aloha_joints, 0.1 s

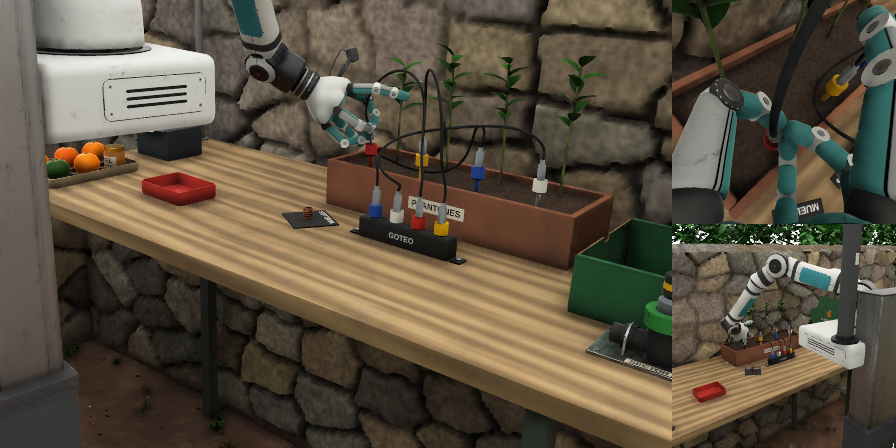R joints -33 66 75 -80 57 -96, 746 197 164, 64 -57 -52, -75 -35 -55, 4, tips 0 -11 130, 89 -29 145, 6 4 127, -4 12 129, -90 -29 145. Torso joints 870. Base. Camera -332 -832 476, 65 68 -33, 73 -68 4
[-0.572, 1.152, 1.311, -1.402, 0.990, -1.675, 0.03, 0.000, -0.011, 0.130, 0.089, -0.029, 0.145, 0.006, 0.004, 0.127, -0.004, 0.012, 0.129, -0.090, -0.029, 0.145, 0.870, 0.000, 0.000, 0.000]

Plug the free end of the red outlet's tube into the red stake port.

[-0.566, 1.156, 1.312, -1.412, 0.986, -1.667, 0.00, 0.000, -0.007, 0.126, 0.089, -0.029, 0.145, 0.004, 0.006, 0.128, -0.005, 0.006, 0.127, -0.090, -0.029, 0.145, 0.870, 0.000, 0.000, -0.001]
